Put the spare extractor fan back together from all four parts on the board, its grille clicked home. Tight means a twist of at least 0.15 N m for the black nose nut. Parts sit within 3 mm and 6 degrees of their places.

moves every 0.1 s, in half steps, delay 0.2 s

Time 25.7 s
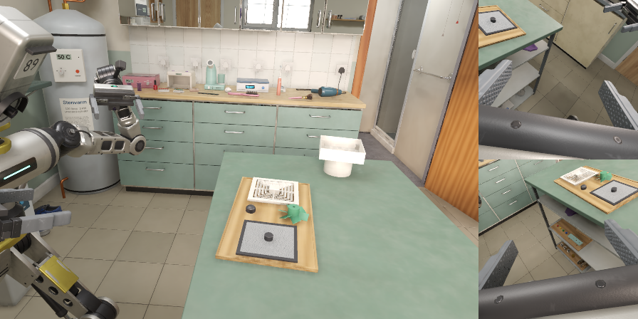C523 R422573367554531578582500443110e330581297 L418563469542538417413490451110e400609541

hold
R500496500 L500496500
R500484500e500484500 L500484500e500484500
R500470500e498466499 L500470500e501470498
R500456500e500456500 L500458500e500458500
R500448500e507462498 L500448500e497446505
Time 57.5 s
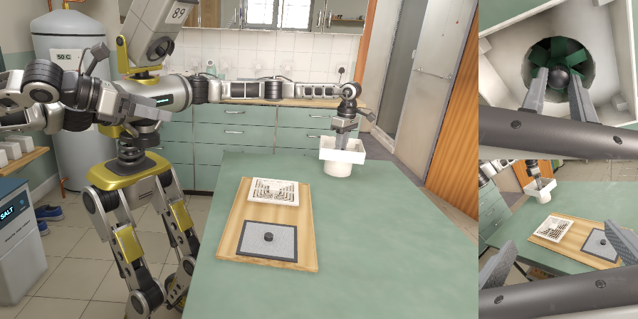C523 R460544418584531544547500411110e346551399 L596604524500600499414500448027e535557561

L501508496500612500500
L501508496500612500500e499496502
L501508498498612499500e499496504
L501508498498612499500e499500502
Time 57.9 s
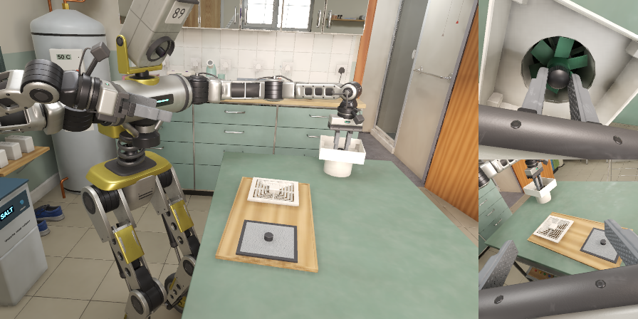C523 R460544418584531544547500411110e346551399 L596604524500600500404500527027e535556561

L500508500500612500500e499500504
L500508500501612498500
L500508500500612500500
L500508500500612500500
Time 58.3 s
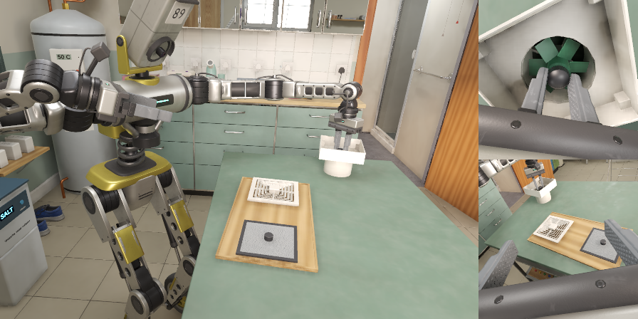C523 R460544418584531544547500411110e346551399 L597604523500600500454500589027e535556561

L500508500500604500500
L500508500500566500500
hold
L500508500499506502500
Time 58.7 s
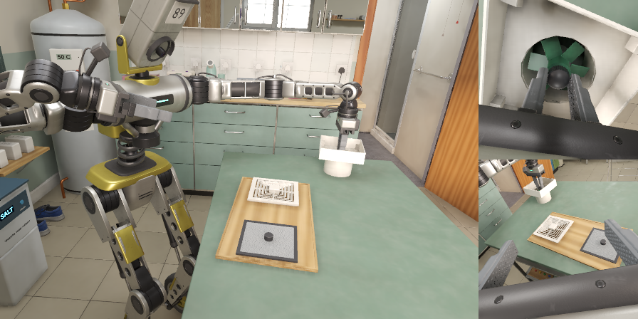C523 R460544418584531544547500411110e346551399 L597604523500600500528500596027e535556561

hold
hold
L499508502500500500511
L498508499
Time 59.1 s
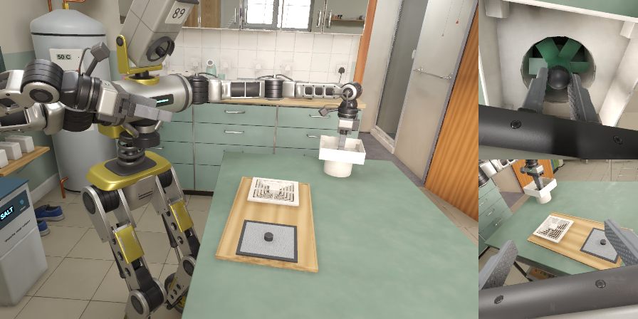C523 R460544418584531544547500411110e346551399 L597604523500600500532500595027e535556561

hold
L500500500
L500498500500492500500
L500500500500454500500
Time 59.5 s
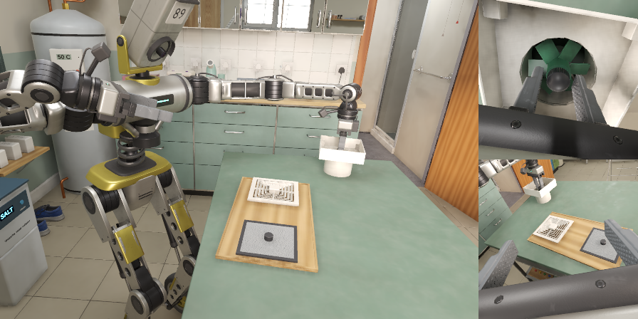C523 R460544418584531544547500411110e346551399 L596605523500600500532500595038e535556561

L500500500499412502500
L500498500499392502500
L500498500500388500500
L500498500500388500500
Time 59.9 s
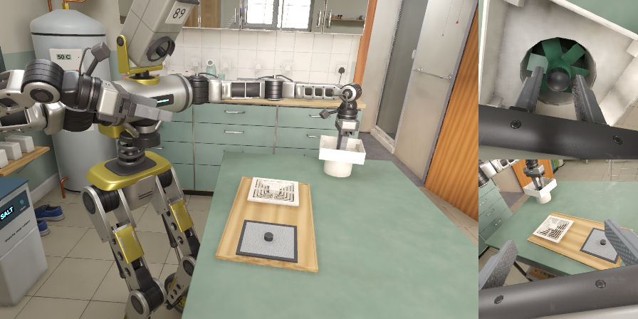C523 R460544418584531544547500411110e346551399 L596604524499600500489500599038e535556561

L499498502500386500500
L500498500500386500500
L500500500500388500500
L498500499499388502500
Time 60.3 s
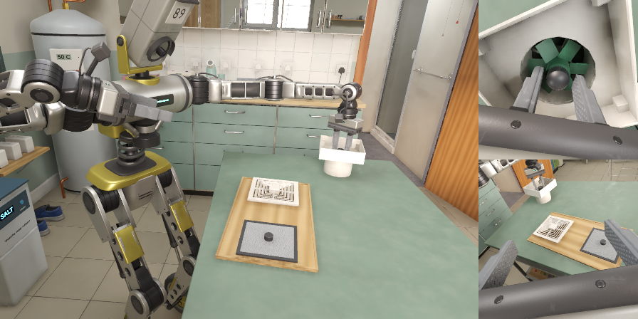C523 R460544418584531544547500411110e346551399 L596604524500600499419500559038e535557562

L500500500499388502500
L500500500500388500500e501496502
L500500500500388500500
L500498500500386500500
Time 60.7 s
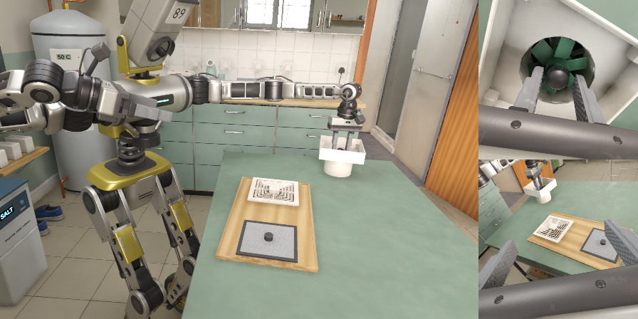C523 R460544418584531544547500411110e346551399 L596604524499600499402499480038e535557562

L500500500499386502500
L500500500499388502500
L500500500502388501500
L500500500502388501500
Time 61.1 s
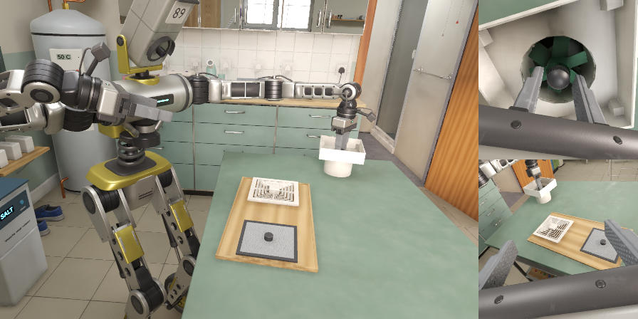C523 R460544418584531544547500411110e346551399 L596604524500600498450499413038e535557562

L501500498500388500500
L500502500499386502500
L500502500499386502500
L500500500500388500500
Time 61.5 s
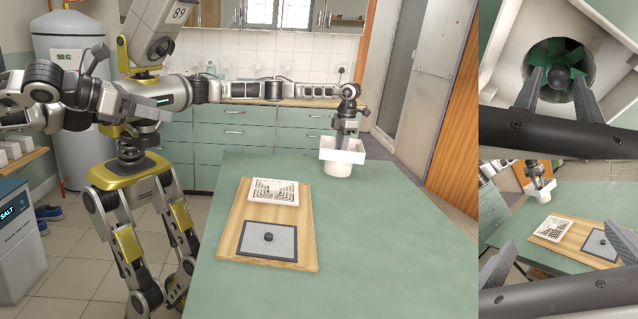C523 R460544418584531544547500411110e346551399 L596604523500600499530499405038e535557562

L500498500502388501500e499494502
L499500502501388502500
L500500500499388502500
L500500500500388500500
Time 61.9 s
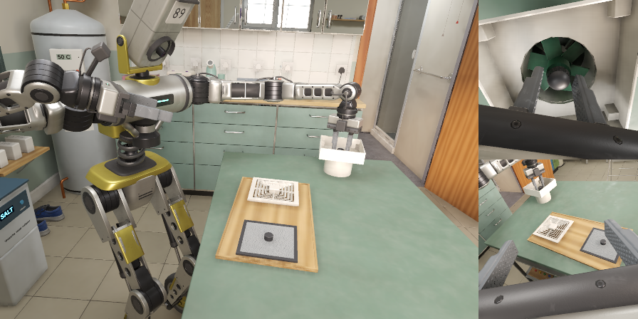C523 R460544418584531544547500412110e346551399 L596604524500600500591500459038e535557562

L500500500500394500500
L500500500500432500500
hold
hold
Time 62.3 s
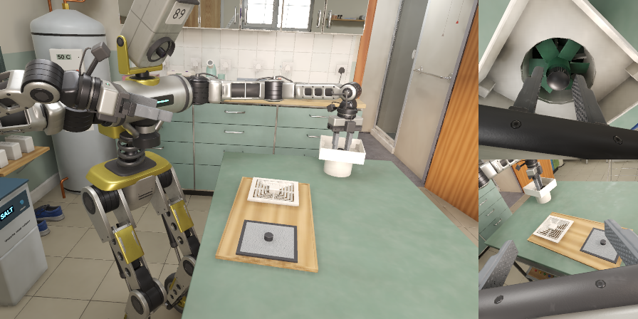C523 R460544418584531544547500411110e346551399 L596604524500600499594500534038e535557562

hold
L498500499500500500462
hold
L500500500
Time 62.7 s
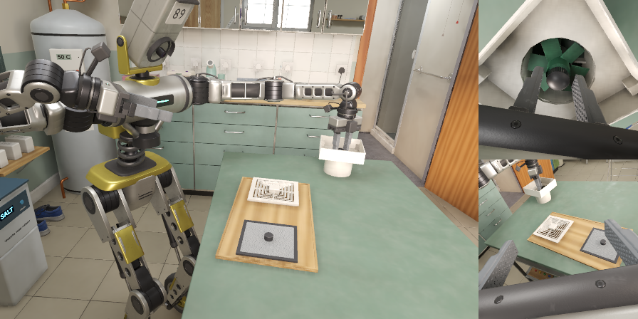C523 R460544418584531544547500411110e346551399 L596604524500600500592500538027e535557562

hold
L500500500500526500500
L500502500500570500500
L500502500500600500500
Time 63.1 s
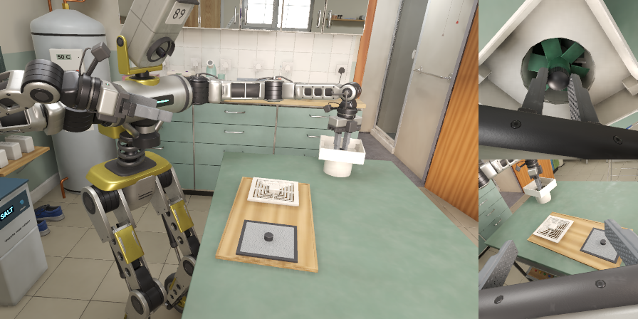C523 R460544418584531544547500411110e346551399 L596604524500600499595500532027e535557562

L500504500500610500500
L500504500500612500500
L500506500500614500500
L500506500500614500500
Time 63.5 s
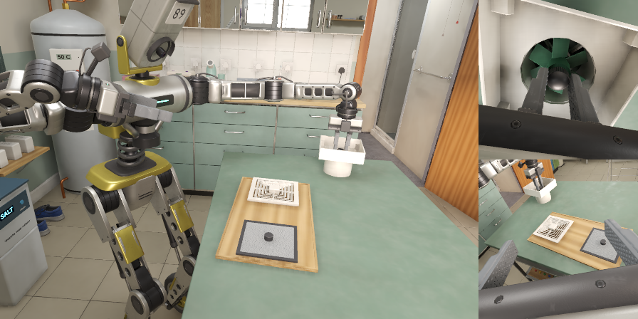C523 R460544418584531544547500411110e346551399 L596604524500600499590500456027e535557561

L500506500499614498500
L498508499498612499500
L498508499500612500500
L499508502500614500500
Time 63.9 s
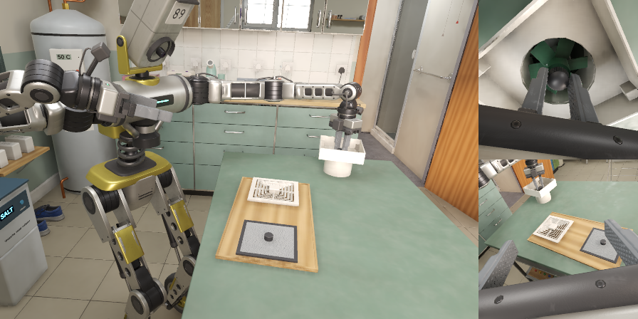C523 R460544418584531544547500411110e346551399 L596604523500600499527499404027e535557561

L499508502500614500500
L499508502500612500500
L499508502500612500500
L499508502500612500500
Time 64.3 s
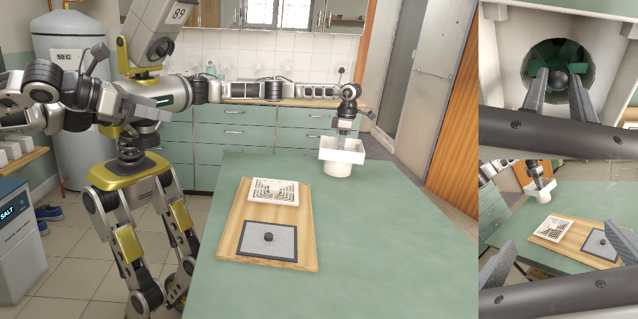C523 R460544418584531544547500411110e346551399 L596604523500600499447499415027e535557561

L499508502500612500500e498494506
L499506502500614500500
L499506502500614500500
L499506502500612500500
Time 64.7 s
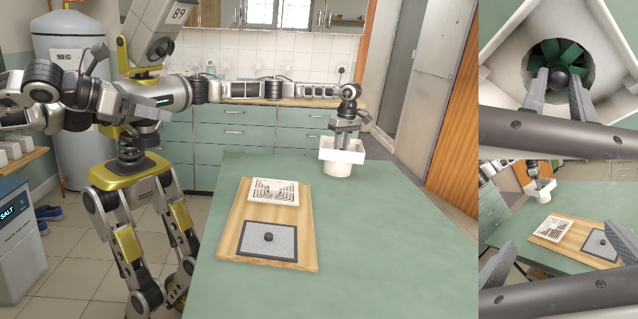C523 R460544418584531544547500411110e346551399 L596604523500600499401499483027e535556561

L501506502500612500500
L501506502501612498500
L501506502499612498500
L502506501498614499500
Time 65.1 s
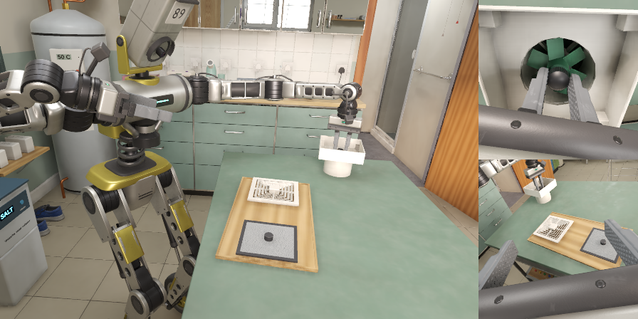C523 R460544418584531544547500411110e346551399 L596604523499600499421500561027e535556561

L502506501501614498500
L502506501501612498500
L502506501500612500500
L502506501500588500500
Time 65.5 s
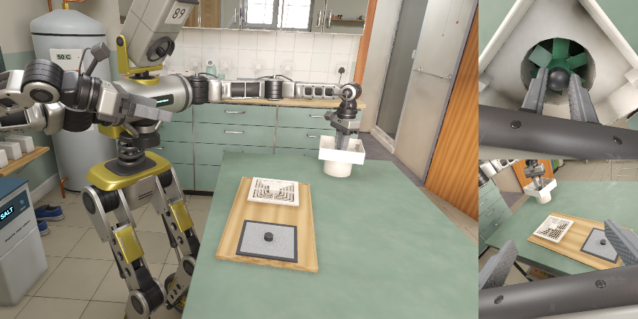C523 R460544418584531544547500411110e346551399 L596604523500600500493500600027e535556561

L502506501498544499500
hold
hold
L502506501500500500512
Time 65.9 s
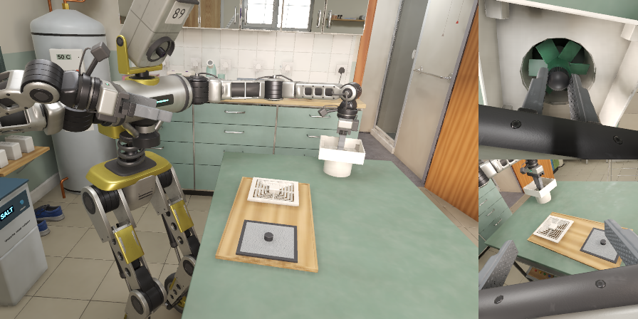C523 R460544418584531544547500411110e346551399 L596604523499600500533501595026e535556561

hold
hold
hold
L500500500498492499500
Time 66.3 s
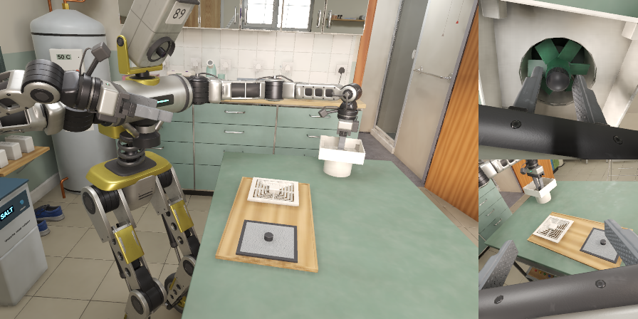C523 R460544418584531544547500411110e346551399 L596605523499600500533500594038e535557561

L500500500500452500500
L500498500500410500500
L500498500500392500500
L500498500500388500500
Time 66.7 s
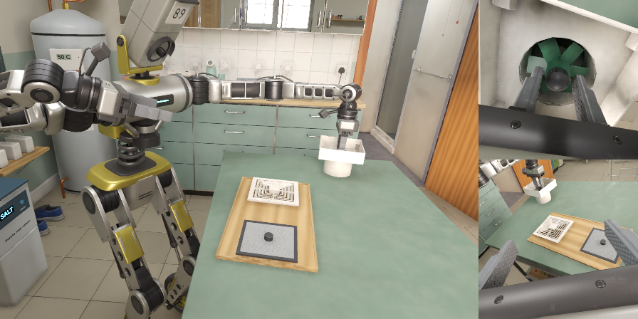C523 R460544418584531544547500411110e346551399 L596605523500600499499501600038e535557562

L498498499500388500500
L498498499499388502500
L500498500499388502500e501494502
L500498500500386500500
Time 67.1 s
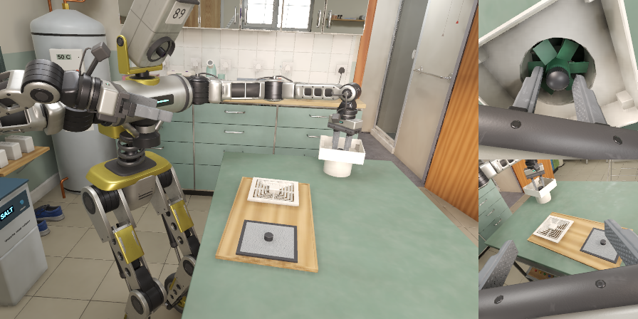C523 R460544418584531544547500411110e346551399 L596604524500600499426500567038e535557562

L500498500500386500500
L500500500499388502500
L500502500499388502500
L500500500502388501500
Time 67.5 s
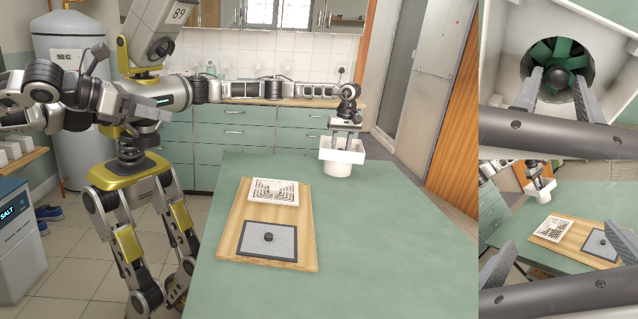C523 R460544418584531544547500411110e346551399 L596604524500600499401499490038e535556562

L500500500502388501500
L501500498500388500500
L500500500500386500500
L500500500500386500500
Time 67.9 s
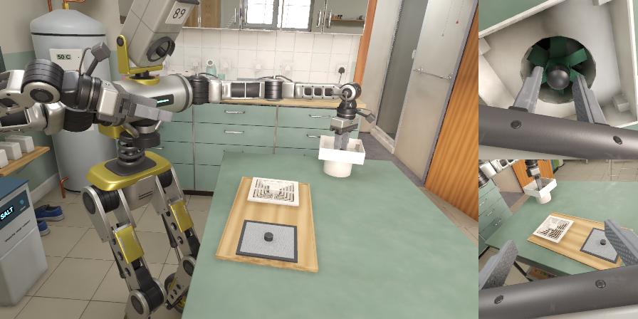C523 R460544418584531544547500411110e346551399 L596604523500600499441499420038e535557562

L500500500499388502500
L500500500499388502500
L500500500500388500500
L500500500502388501500
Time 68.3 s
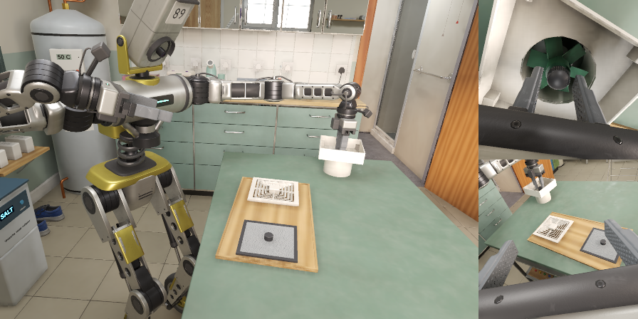C523 R460544418584531544547500411110e346551399 L596604523500600499520499402038e535557562

L500500500499386502500e499494502
L501500498499386502500
L499500502500388500500
L500500500500388500500
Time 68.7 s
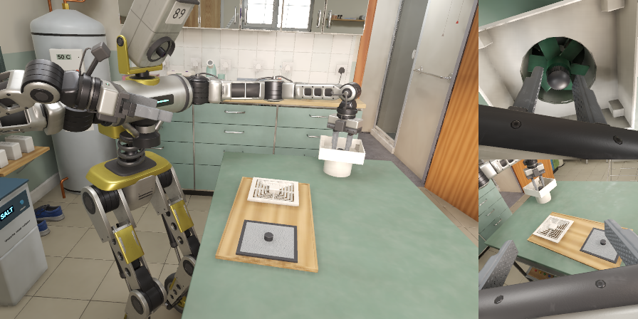C523 R460544418584531544547500411110e346551399 L596604523500600499586500450038e535557562

L499500502500388500500
L500500500499394502500
L500500500499434502500
L500500500500476500500
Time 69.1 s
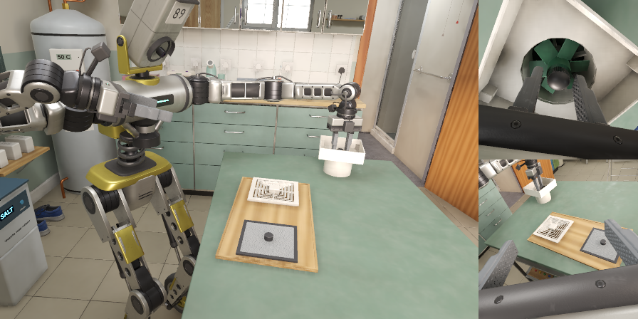C523 R460544418584531544547500411110e346551399 L596604524500600499596500528038e535557562

hold
hold
L500502500499500502462
hold
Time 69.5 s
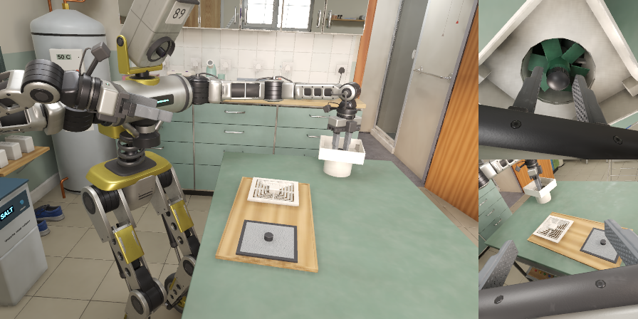C523 R460544418584531544547500411110e346551399 L596604524500600499592500538038e535558562

hold
L501500498
L501500498500508500500
L501500498500548500500
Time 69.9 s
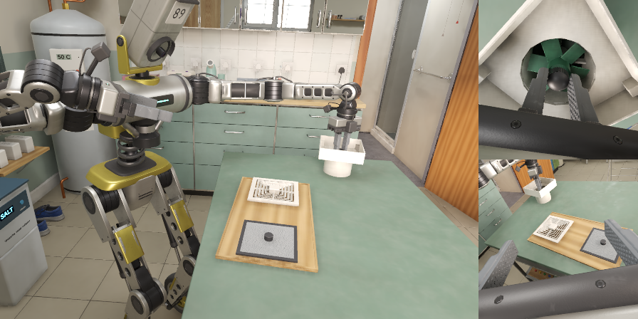C523 R460544418584531544547500411110e346551399 L596604524500600499592500539026e535558562

L501502498500590500500
L499502498501608498500
L499504498501612498500
L500504500500612500500
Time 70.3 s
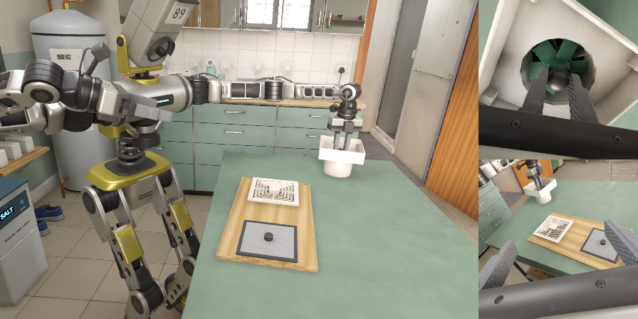C523 R460544418584531544547500411110e346551399 L596604523500600499599500485026e535558562

L499504502500612500500
L499506502501612498500
L499506504501612498500
L499506504500614500500
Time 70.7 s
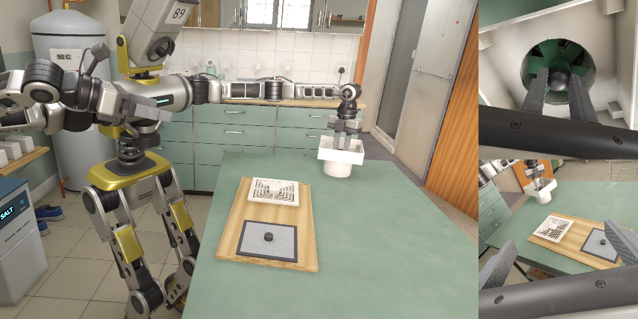C523 R460544418584531544547500411110e346551399 L596604523500600499556499417026e535557562

L499506504500614500500
L499506504500612500500
L501506504500612500500
L501506504500612500500
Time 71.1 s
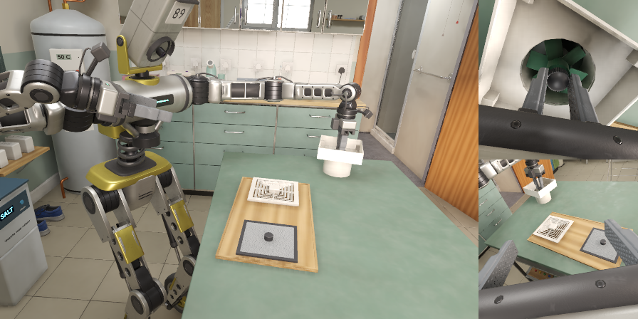C523 R460544418584531544547500411110e346551399 L596604523500600499475499403026e535557562

L501506504500612500500
L501506504501612498500
L501506504501612498500e501496504
L503506505500612500500
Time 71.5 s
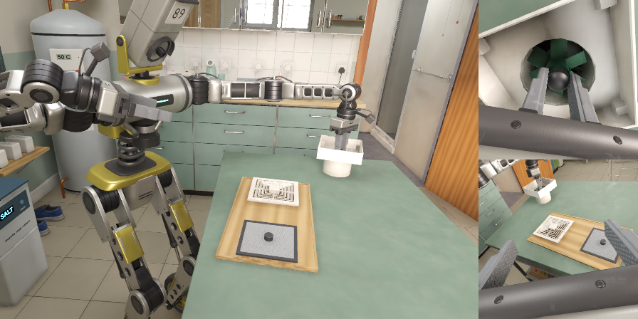C523 R460544418584531544547500411110e346551399 L596604523500600499412499453026e535557562

L503506505500612500500
L501506502501612498500
L501506502501614498500
L502506501501614498500
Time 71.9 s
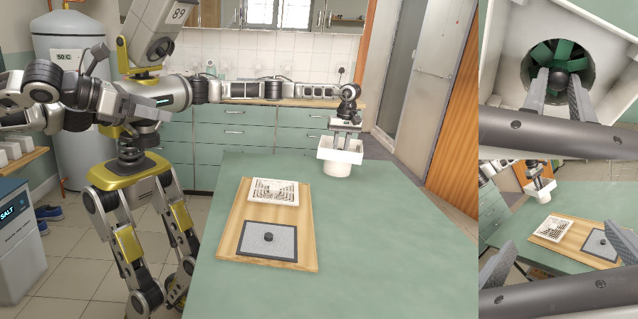C523 R460544418584531544547500411110e346551399 L596604523500600499406500534025e535557562

L504506501501612498500
L504506501501612498500
L504506501501612498500
L502504501501614498500
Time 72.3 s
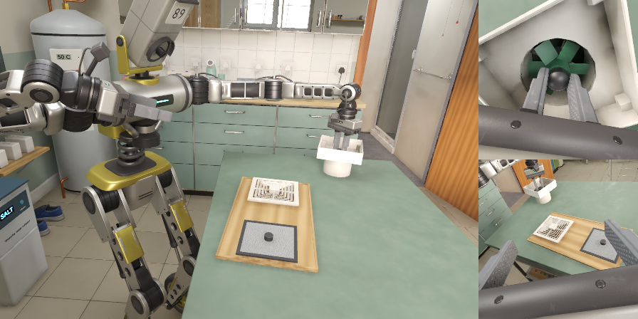C523 R460544418584531544547500411110e346551399 L596604523499600499462500593025e535557562

L502504501499606498500
L502504499498566499500
L502504499500524500500
hold
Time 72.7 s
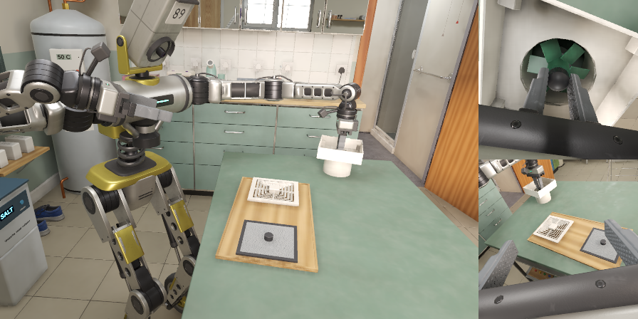C523 R460544418584531544547500411110e346551399 L596605523500600500531500595025e535557562

hold
L502504499500500500513
hold
L502504501
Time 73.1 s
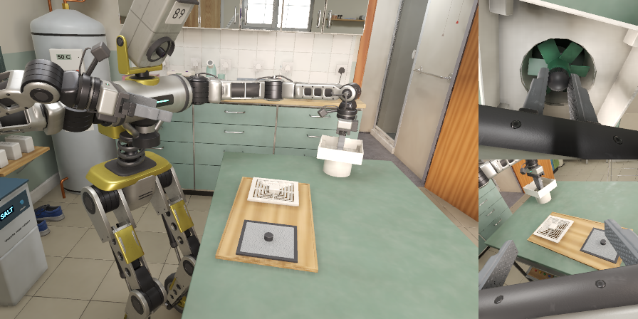C523 R460544418584531544547500411110e346551399 L596605523500600500533500594034e535557562

hold
L499500502500490500500
L500500500500452500500
L500498500500412500500
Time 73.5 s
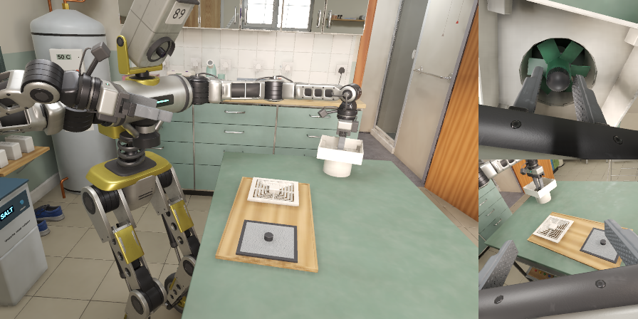C523 R460544418584531544547500411110e346551399 L596605523499600500530500595038e535557562

L500498500500392500500e501494504
L500498500500388500500
L500498500500386500500
L500498500499386502500
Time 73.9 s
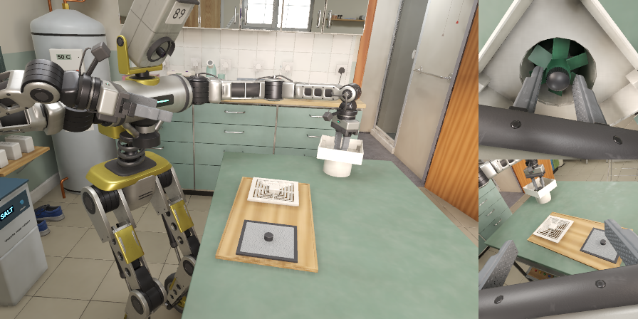C523 R460544418584531544547500411110e346551399 L596605523500600499459500591038e535556562

L499498502499388502500
L500500500500388500500
L500500500500388500500
L500500500500388500500
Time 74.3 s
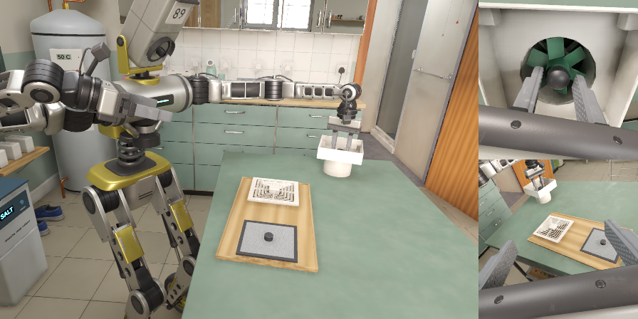C523 R460544418584531544547500411110e346551399 L596604523500600499405500531038e535557562

L500500500499388502500
L500500500499386502500
L500500500502386501500
L500500500502388501500
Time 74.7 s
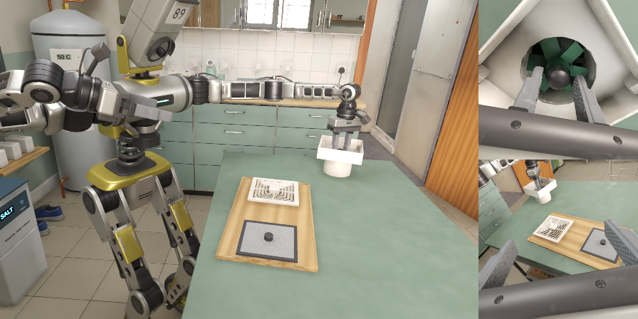C523 R460544418584531544547500411110e346551399 L596604523500600499413499450038e535557562

L501500498500388500500
L500500500500388500500e501494502
L500500500499388502500
L500498500500386500500
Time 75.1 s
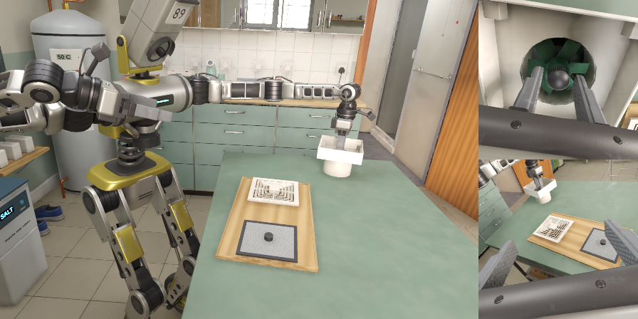C523 R460544418584531544547500411110e346551399 L596604523500600499479499402038e535557562

L500500500500386500500
L500500500500388500500
L500500500499388502500
L500500500499388502500
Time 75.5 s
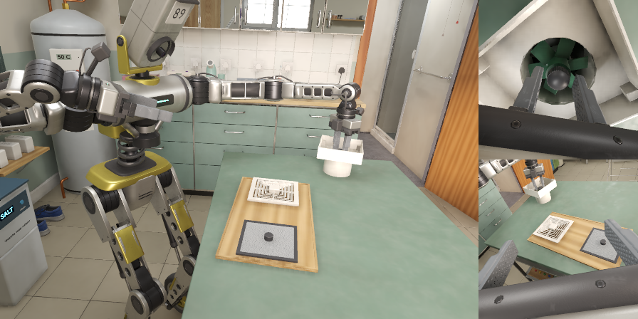C523 R460544418584531544547500411110e346551399 L596604523500600499558499419038e535557562

L500500500500388500500
L500500500502388501500
L500500500499386502500
L498502499499394502500
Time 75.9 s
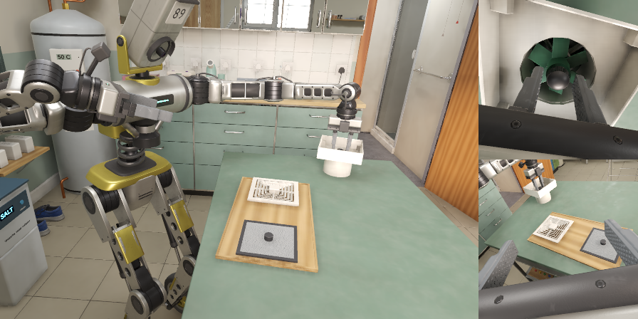C523 R460544418584531544547500411110e346551399 L596604523500600500599499489038e535558562

L499500502500434500500
L500500500500476500500
hold
hold
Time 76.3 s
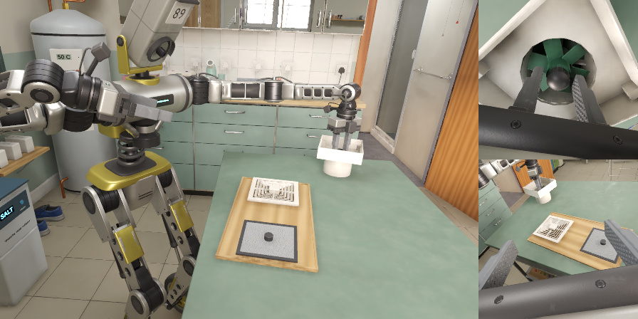C523 R460544418584531544547500411110e346551399 L596604523500600499592500538038e535558562

hold
hold
L500500500500500500462
hold
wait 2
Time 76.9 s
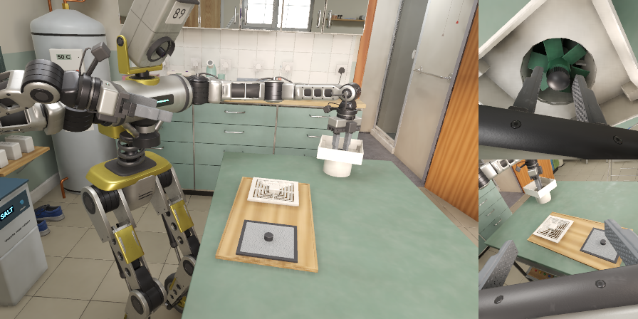C523 R460544418584531544547500411110e346551399 L596604523500600499592500538025e535558562

L500500500500526500500
L500500500500570500500
L500502500500600500500
L500502500501610498500
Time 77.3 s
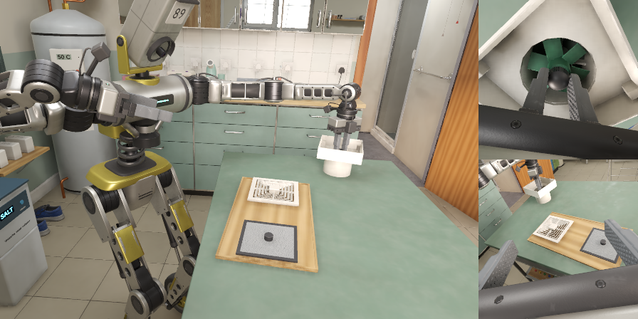C523 R460544418584531544547500411110e346551399 L596604523500600499597500525025e535558562

L500504500501612498500
L500504500501614498500
L500504500498614499500
L500506500498612499500
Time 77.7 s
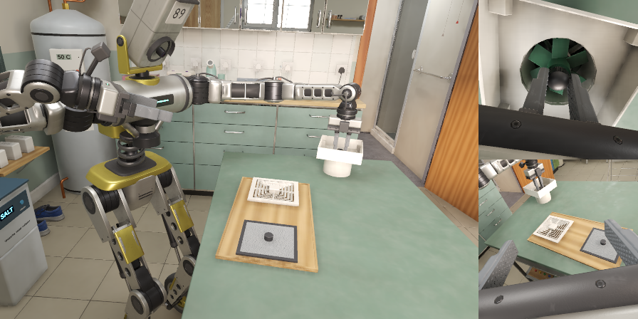C523 R460544418584531544547500411110e346551399 L596604523500600500585500447025e535558562

L499506502498612499500e498494508
L499506502499614498500
L499506502501614498500
L499506502500612500500
